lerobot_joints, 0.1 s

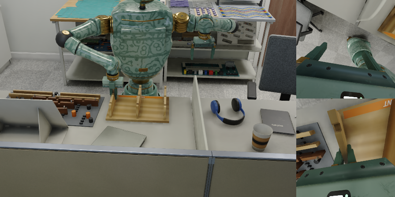R joints 107 46 -115 117 -121 82 -121, 444 -200 61, 1 0 -100, 18 98 0, 12. L joints 77 81 -45 140 153 -134 108, 333 327 234, 0 0 -100, 0 -100 0, 110. Torso joints 240. Base. Camera 2011 -216 1007, -84 11 -52, 13 99 1
{"right_j1.pos": 106.7, "right_j2.pos": 45.9, "right_j3.pos": -115.0, "right_j4.pos": 117.4, "right_j5.pos": -121.4, "right_j6.pos": 81.8, "right_j7.pos": -120.6, "right_grip.pos": 11, "left_j1.pos": 76.6, "left_j2.pos": 81.3, "left_j3.pos": -44.7, "left_j4.pos": 139.7, "left_j5.pos": 152.7, "left_j6.pos": -133.9, "left_j7.pos": 108.4, "left_grip.pos": 100, "t1.pos": 240.3, "forward.pos": 0.0, "left.pos": 0.0, "turn_left.pos": 0.0}

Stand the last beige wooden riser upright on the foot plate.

{"right_j1.pos": 106.1, "right_j2.pos": 45.9, "right_j3.pos": -115.2, "right_j4.pos": 117.2, "right_j5.pos": -121.9, "right_j6.pos": 81.3, "right_j7.pos": -120.3, "right_grip.pos": 23, "left_j1.pos": 76.8, "left_j2.pos": 81.3, "left_j3.pos": -44.7, "left_j4.pos": 139.7, "left_j5.pos": 152.9, "left_j6.pos": -134.0, "left_j7.pos": 108.5, "left_grip.pos": 100, "t1.pos": 240.0, "forward.pos": 0.0, "left.pos": 0.1, "turn_left.pos": 0.0}
